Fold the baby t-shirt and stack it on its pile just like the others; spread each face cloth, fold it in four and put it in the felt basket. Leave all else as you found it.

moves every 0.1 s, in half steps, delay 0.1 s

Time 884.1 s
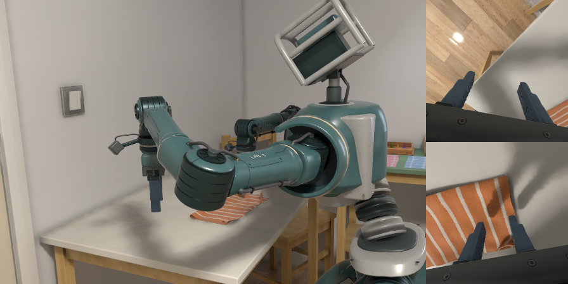C511 R526611589500600500557500582038e576557646 L466580479500600500494500600070e496547412

R498508494
hold
hold
hold
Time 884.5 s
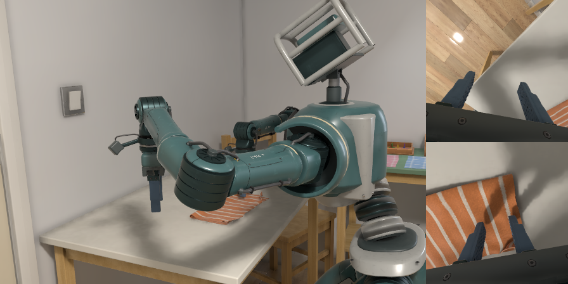C511 R526612588500600500557500582038e575558645 L466580479500600500494500600070e496547412

R500504500
R500510500
R500514500
R500514500
R500514500
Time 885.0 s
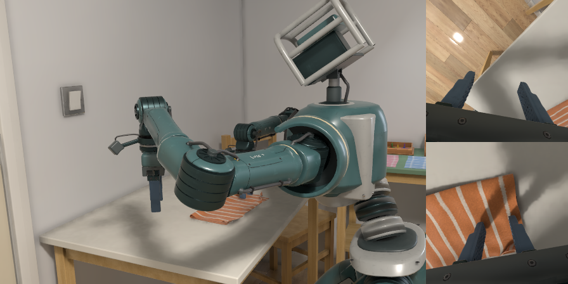C511 R526614588500600500557500582038e575558645 L466580479500600500494500600070e496547412

R502512499
R502512499
hold
R502508499
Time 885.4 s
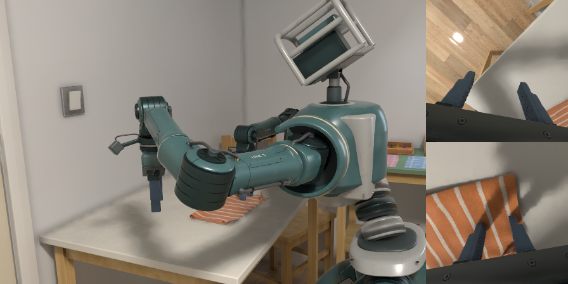C511 R526615588500600501557500582038e575559645 L466580479500600500494500600070e496547412

hold
R500506497498500501495
R499506496
R496506495500500500494
R498506494
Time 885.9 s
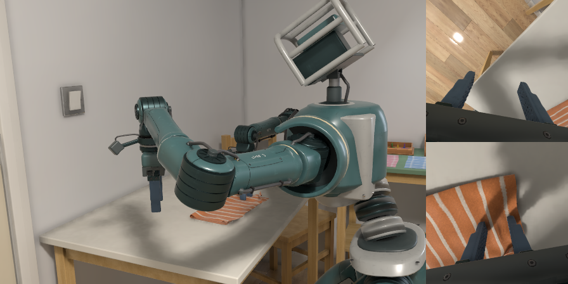C511 R525615588499600501557500582029e575559645 L466580479500600500494500600070e496547412

R498506494497498500494
R498506494
R496506495500500500495
R495506494
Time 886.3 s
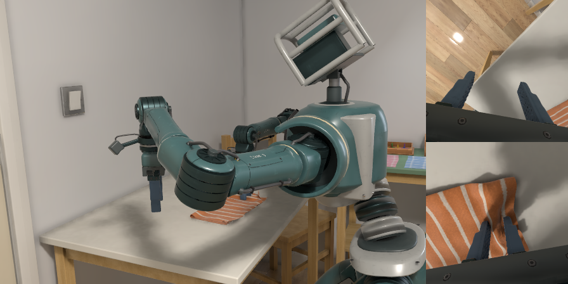C511 R525615587500600501557500582018e573559644 L466580479500600500494500600070e496547412

R498506494500500500494
R498506494
R498506494497500500494
R496506493497500500494
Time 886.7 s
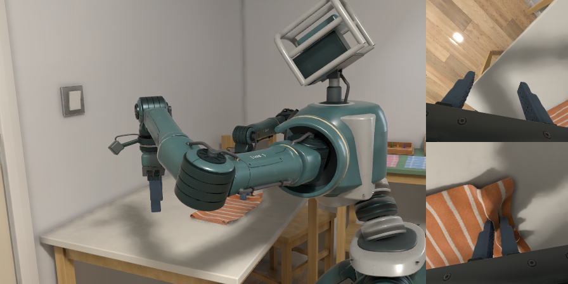C511 R524615586500600501557499582010e572559644 L466580479500600500494500600070e496547412

R496506495498500501495
R499506498500500500495
hold
hold
hold
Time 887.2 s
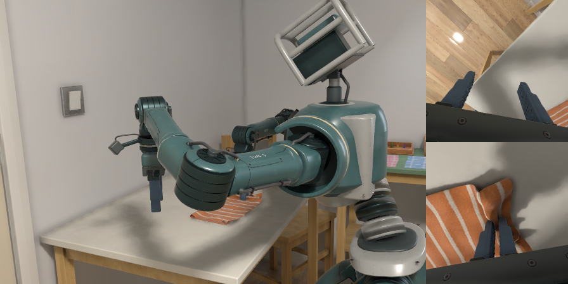C511 R524615585500600501557499582008e571559644 L466580479500600500494500600070e496547412

hold
R497496497
R496484493500500497500
R495474491
R494470490503498497500
R491470486505498496500
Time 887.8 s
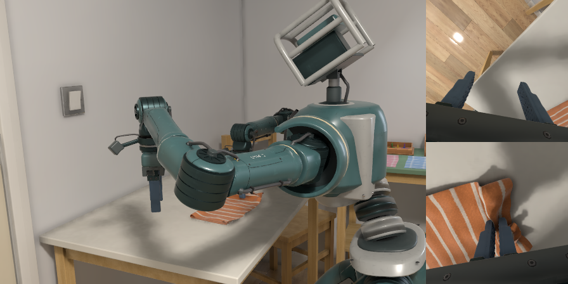C511 R523611584501600501556498583008e568557643 L466580479500600500494500600070e496547412

R489472483505498496500
R487472482507500496500
R488472479509500495500
R485472476510500494500
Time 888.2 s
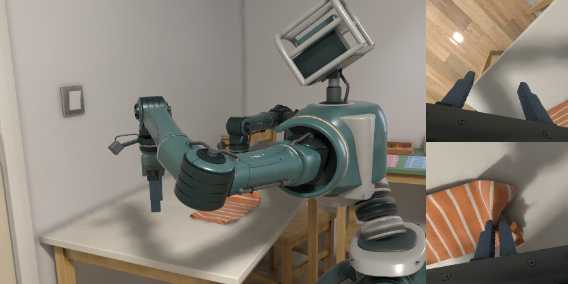C511 R521606581504600505556494583008e562555640 L466580479500600500494500600070e496547412

R484474474509500492500
R482478473508500494500e457468468
R481480471509500495500e460454465
R481482471509500495500e463450463
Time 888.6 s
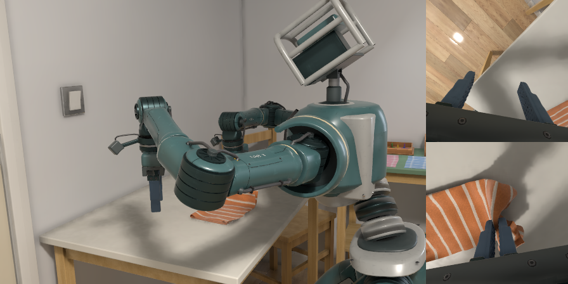C511 R517600574509599513555484582008e550546631 L466580479500600500494500600070e496547412

R482486473509500495500e468454462
R482488476506500495500e472468466
R485490479505500496500
R491494486 L500500500
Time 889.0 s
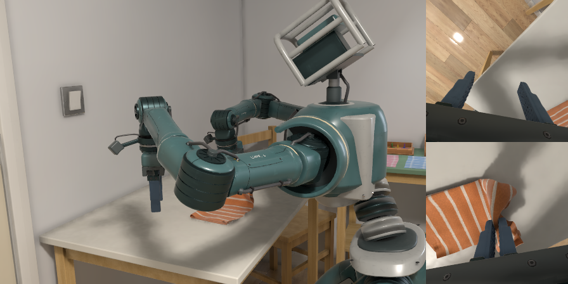C511 R513597569513598518554478581008e545540625 L466580479500600500494500600070e496547412

hold
hold
hold
hold
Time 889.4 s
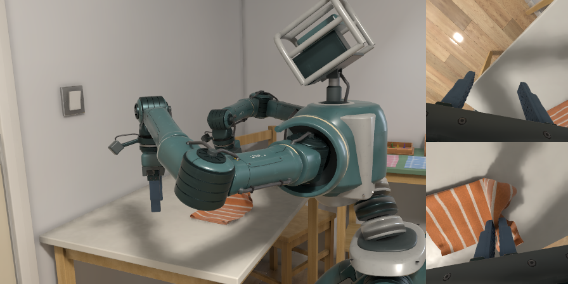C511 R512596568513597519554477581008e543539623 L466580479500600500494500600070e496547412

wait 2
R492502491505500496500e489482481
R487502482509500495500e478468461
R484502474510500494500e470476452
R482504473512500493500e467488449
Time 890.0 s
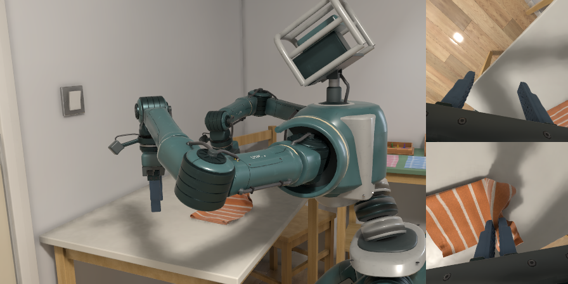C511 R511597566516596522554473580008e540536619 L466580479500600500494500600070e496548412

R482508473514500491500e468486443
R481508471514498491500e470480436
R482510473515498493500e473478434
R482512473515500493500e475482430
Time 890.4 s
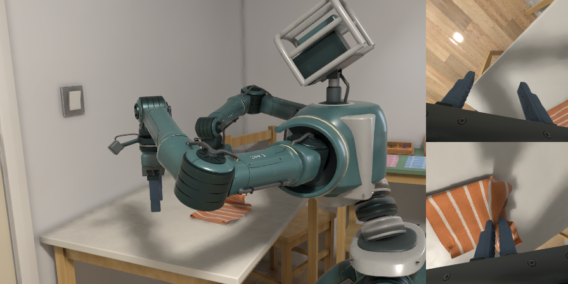C511 R507598560522592532551462577008e533533607 L466580479500600500494500600070e496547412

R484514474514500491500e476496434
R482516476515500490500
R485522479515500490500
R489526481514500491500
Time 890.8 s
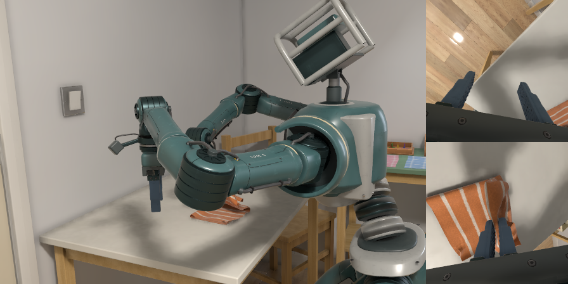C511 R503601554528586542548450572008e528532592 L466580479500600500494500600070e496547412

R489530483514500491500
R490530485512500493500
R491530486510500494500
R494526490509498495500
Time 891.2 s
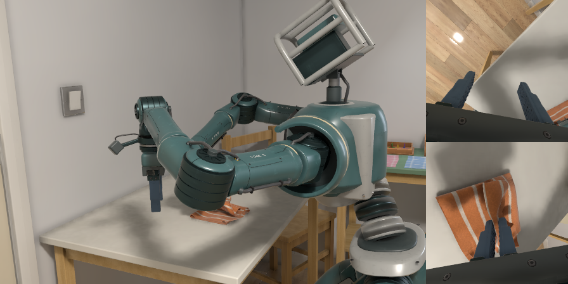C511 R501607551534580550544440566008e524538581 L466580479500600500494500600070e496547412

R498516494506498498500
R499506498
hold
hold
